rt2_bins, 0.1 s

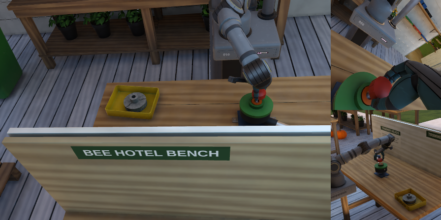R 509 53 146, 0 1 -100, -90 44 0, 38, tips 13 14 104, 18 65 105, 3 64 105. Base. Camera 1263 -109 918, -65 -16 -74, -9 99 -13

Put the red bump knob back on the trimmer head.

0 128 128 128 128 128 128 179 128 128 128 128 128 128 128 128 128 128 128 128
